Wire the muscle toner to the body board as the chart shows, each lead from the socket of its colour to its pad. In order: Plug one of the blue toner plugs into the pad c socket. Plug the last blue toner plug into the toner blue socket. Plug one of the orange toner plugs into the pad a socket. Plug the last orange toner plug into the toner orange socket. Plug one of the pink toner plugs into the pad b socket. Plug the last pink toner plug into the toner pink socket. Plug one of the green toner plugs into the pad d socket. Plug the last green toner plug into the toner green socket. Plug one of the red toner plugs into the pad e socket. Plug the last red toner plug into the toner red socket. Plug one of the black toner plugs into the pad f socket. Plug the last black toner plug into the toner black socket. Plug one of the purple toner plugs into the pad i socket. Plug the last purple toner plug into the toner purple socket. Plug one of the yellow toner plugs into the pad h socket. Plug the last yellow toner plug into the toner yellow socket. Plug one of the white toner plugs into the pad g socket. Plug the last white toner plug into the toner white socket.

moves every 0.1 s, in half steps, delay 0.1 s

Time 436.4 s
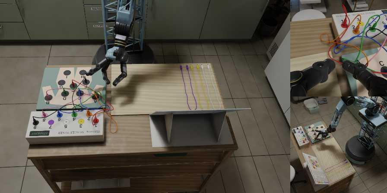C553 R476758465481566427403496522012t500481676i530622659m500517678r470625657e498604554

R593506548512496500500
R593504546512496498500
R593504546514496498500e568484533
R591506548516496499500
R593504548516496499500
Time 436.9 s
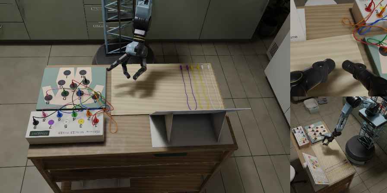C553 R501759478484573434402495518012t500481676i530622659m500517678r470625657e516599561

R593504546516496497500
R591504546518496497500
R593506546520494499500
R593504546520494499500
R591504546520494499500
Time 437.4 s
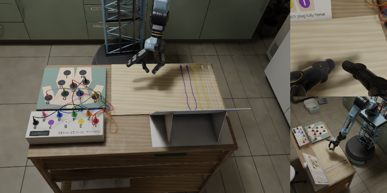C553 R530761493489584447401495512012t500481676i530622659m500517678r470625657e539596575

R586504543522494498500
R584504541522494498500
R584504541522494498500
R588504542524494498500e579524560
R588508542526492498500e560526545
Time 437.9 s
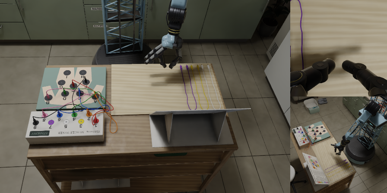C553 R554762505494593464400495505012t500481676i530622659m500517678r470625657e563601592

R579516540526492498500e548530531
R573524537526492496500e534536509
R566534532528492495500e520538489
R555542524528492495500e510544472
R546550519526492496500e504548463
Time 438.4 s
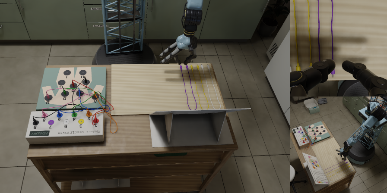C553 R573768514498599485400498498012t500481676i530622659m500517678r470625657e572608595

R535548517520494497500e505544467
R526540512510496498500e505534479
R520530509504498497500e504524487
R511520506502500498500e503514493
R507510503e501506496
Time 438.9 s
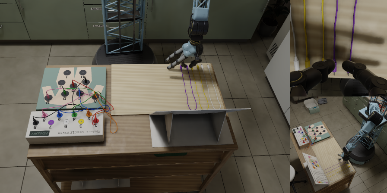C553 R583780519500600500400500493012t500481676i530622659m500517678r470625657e575619589

hold
hold
R500508500500498500500i500502498
R500516502500496500500t500504500m500496500
R503526504500494500500t500502499m500497499r500499501
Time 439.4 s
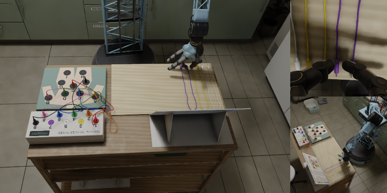C553 R584782519500600500400500492012t500482676i530622660m500517678r470625657e575621589

R503530504500494500500t500505498i500499500m500493497r500495505
R501524504t500501500i500503497m500499500r500501500
R497516505m500499500r500501500
R492508515t500502500i500504497m500497500r500499500
R488502524t500500501i500505495m500500501r500501499
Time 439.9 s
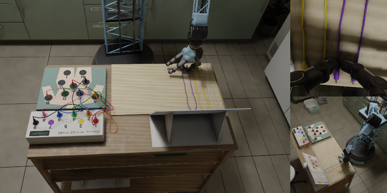C553 R584788521500600500401500489004t500485675i530620661m500513677r470623658e575624587

R489500532500502500500t500501500i500504496m500499500r500501499
R494500535500504500500t500503499i500500499m500496498r500497503
R496502537500504500500t500504499i500492506m500494498r500493506
R496500537500504500500t500503499i500492506m500496499r500493506
R498500535500504500500t500501500i500493505m500499500r500492506
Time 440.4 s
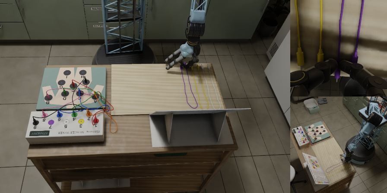C553 R582788530501600500400501492000t500487675i530619661m500509676r470620661e575619590

R497500533t500501500i500495504r500494505
R498500525i500496503
R499500516i500498502
Rt500499500i500503498m500501500r500502498
Rt500497501i500508494m500504501r500505496
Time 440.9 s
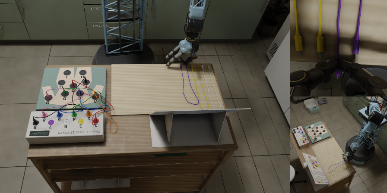C553 R582788536501600500400501493000t500487675i530613666m500509676r470613667e575617591

Rt500493501i500510493m500508501r500510492
Rt500490501i500508494m500510501
Rt500489501i500505496m500508501r500509493
Rt500490501i500502498
Rr500503497
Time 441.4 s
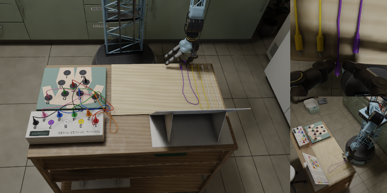C553 R582788536500600500400500493017t500479676i530623658m500519678r470622659e575617591

Rt500494500i500501499
hold
Rt500497500
Rt500499500
Rt500501500m500497499r500499501
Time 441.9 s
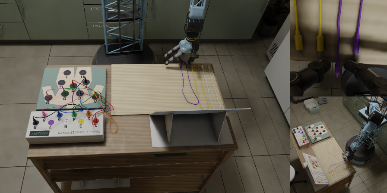C553 R582788536501600500400500493023t500473676i530625657m500520678r470625657e575617591

R498502502t500503499i500498502m500495498r500498502
R499502506m500497499
R498502512t500502500i500499500m500502500r500500499
R497504521i500501499m500506502r500501499
R498506527t500500501m500506501r500502498
R500510522
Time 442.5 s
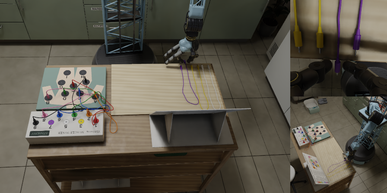C553 R581789540501600500400501493021t500476675i530624658m500520678r470624657e575616592

R500510512
R499510504
R498508500
R500504500
hold
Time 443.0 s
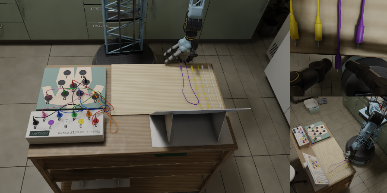C553 R581791542500600500400500493024t500475676i530625657m500523678r470625657e575617592

R500500500t500502500m500499500
Rt500505500m500496500
hold
Rt500505500m500496500
Rt500505500m500496500
Rt500505500m500496500
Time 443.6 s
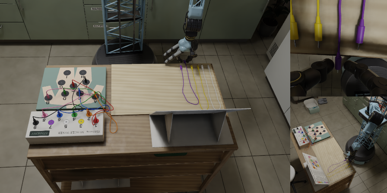C553 R581791542500600500400500493016t500480676i530625657m500519678r470625657e575618591

Rt500505500m500496500
Rt500505500m500496500
Rt500501499m500498499
Rt500503498i500497503m500494497r500497503
Rt500506497i500493506m500489495r500493506
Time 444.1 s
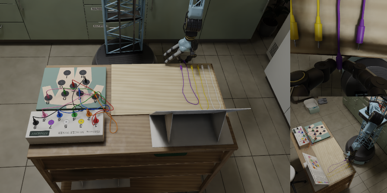C553 R581791542500600500400500493009t500484676i530625657m500516678r470625657e575618591

Rt500507497i500493506m500489496r500493506
R500500502i500492506r500492506
R499502508496502501500i500492506r500492506
R500504514492504501500i500492506r500492506
R500506524486506502500i500492505r500492505
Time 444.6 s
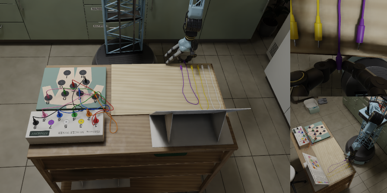C553 R581792543500600498400500494007t500484675i530614666m500515677r470614665e576617593

R499510533480506503500i500492505r500492505
R499518531476506502500i500492505r500492505
R500522526476508502500i500492505r500492505
R499528520476510504500i500493504r500492505
R503532518474508504500
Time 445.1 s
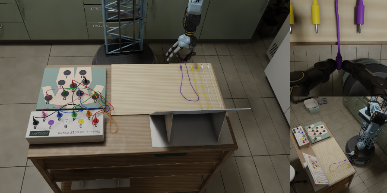C553 R581796550497598479400497501007t500484675i530602673m500515677r470602673e580618597

R501534516474508504500
R500532512474508502500
R502526512480506501500i500498501r500501499
R501518508486506502500t500505498m500492497r500501499
R501510504t500502499i500499500m500497499
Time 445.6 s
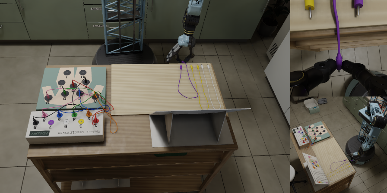C553 R582804553492591460401495509007t500484675i530599675m500515677r470598675e586627600

Rt500499500i500501499m500501500r500500501
hold
Rt500499500m500501500r500499501
Rt500499500i500501500m500501500
Rt500497500m500503500r500500499
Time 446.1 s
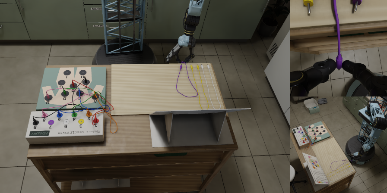C553 R582805553491590458401495510010t500483676i530599674m500517678r470599676e586628601

Rt500496500r500500499
Rt500496500i500508496r500509495
Rt500497500i500515491r500516491
Rt500498500i500519487m500501500r500516490
R499494494i500514489r500511492
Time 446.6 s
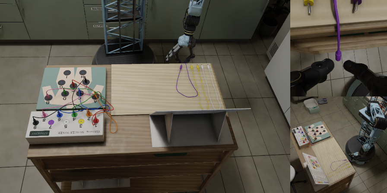C553 R582805553491590458401495510017t500479676i530610669m500519678r470609670e586628601

R500488488t500499500i500511491r500509493
R501482482r500510492
R502478477i500504496r500508493
R501480480r500505495
R500486486i500501499r500502498
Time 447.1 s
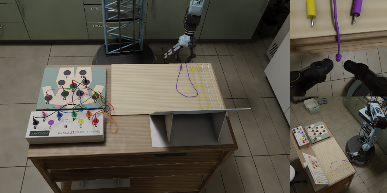C553 R582801550491590458401495510019t500478676i530623658m500520678r470623659e586625602

R499492492r500505496
Rr500505496
hold
hold
R497504496496498499500
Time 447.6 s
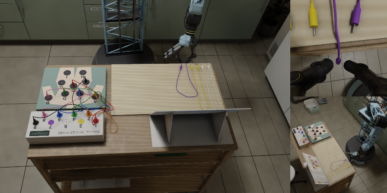C553 R582799548491590458401495510019t500478676i530625657m500520678r470624658e586624602

R497508492494496499500
R496514488494494499500
R498516488494494499500
R498512490
R499508494
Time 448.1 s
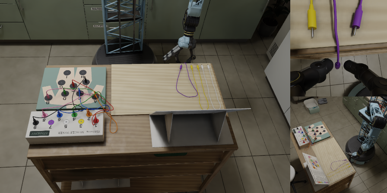C553 R581802545493588454400495506019t500478676i530625657m500520678r470623658e583627596

hold
hold
hold
Rt500501500m500499500
Rt500505500m500496500
hold
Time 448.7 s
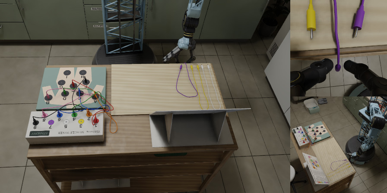C553 R581803545493588454400496506019t500478676i530625657m500520678r470623658e583628595

Rm500496500
Rt500505500m500496500
Rm500496500
Rt500504500m500496500
Rt500505500m500496500
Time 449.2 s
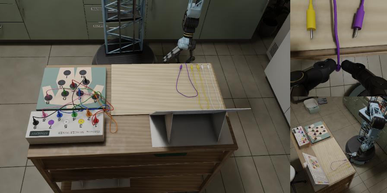C553 R581803545493588454400496506006t500485676i530625657m500514678r470623658e583628595

Rm500495500
Rt500501499m500497498r500501499
Rt500506497i500495504m500491496r500498501
Rt500509496i500493506m500486494r500494505
Ri500493506r500491507
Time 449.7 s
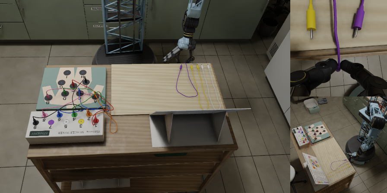C553 R581803545493588454400496506002t500487676i530622659m500512678r470621661e583628595

Ri500492506r500493506
Ri500492506r500495504
Ri500492506r500497502
Ri500492505
Ri500492505
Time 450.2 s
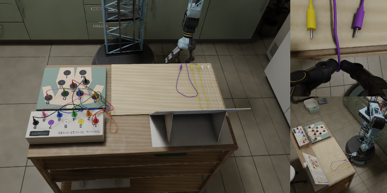C553 R581803545493588454400496506001t500487675i530611668m500511678r470610669e583628595

R500492502i500492505r500498501
R498482502i500492504r500498501
R498468502r500497502
R500458502i500496502r500496502
R500444502i500495502
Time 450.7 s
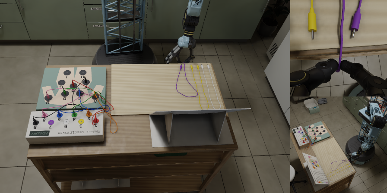C553 R581799545493588454400496506001t500487675i530600674m500511678r470607671e582624597

R497434505
R490422504r500497502e487434545
R480416499i500498501r500496502
R471414497
R462414492
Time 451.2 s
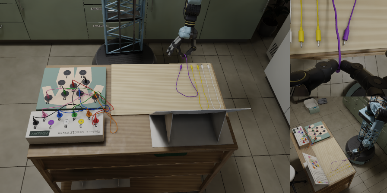C553 R578778546494588453400496506001t500487676i530595676m500511678r470600674e576603607

R454416489
R443420487r500498501
R432428481498500500500
R424440480
R417452477498500500500
